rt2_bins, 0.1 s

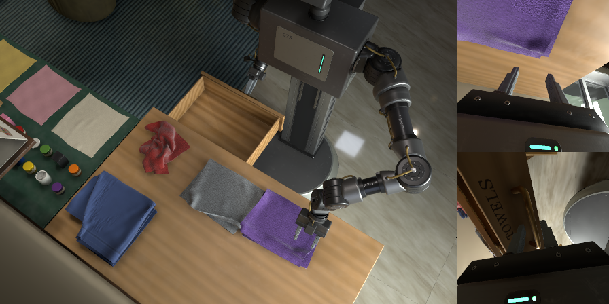R 27 -276 715, 74 -2 -67, -67 2 -74, 32. L 601 316 932, 46 3 -89, -5 100 0, 56. Base. Camera 1091 356 2482, -37 -27 -89, -54 84 -3

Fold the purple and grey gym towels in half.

0 125 129 132 128 128 128 175 128 128 128 128 128 128 126 128 128 128
